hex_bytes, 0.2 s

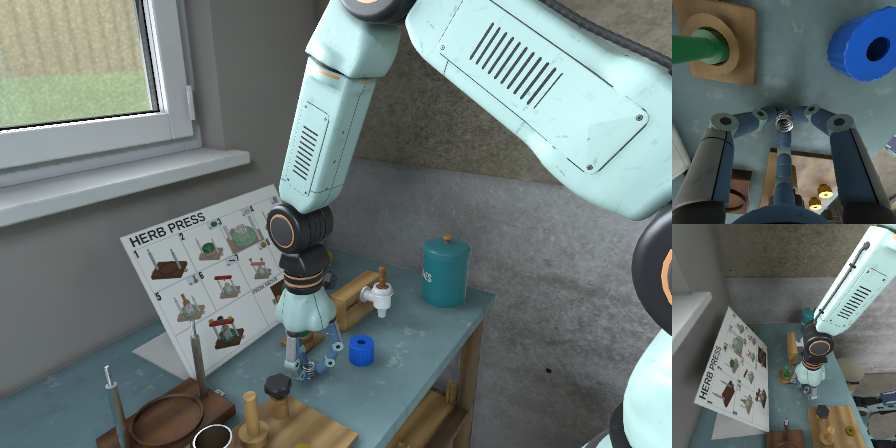R -54 478 608, 1 100 0, 57 -1 -82, 21, tips 0 -19 146, 16 10 146, -16 10 146. Base. Camera 495, -1 35 94, 100 2 0

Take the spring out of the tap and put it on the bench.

800800800800800800CE98007F37FF8148037FE800800800800800800
